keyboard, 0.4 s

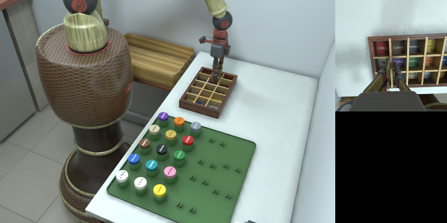R 229 905 1274, 0 100 0, -42 0 -91, 5. Camera 1702, 0 66 75, 100 0 0

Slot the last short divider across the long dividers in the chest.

> f6 s1 x5
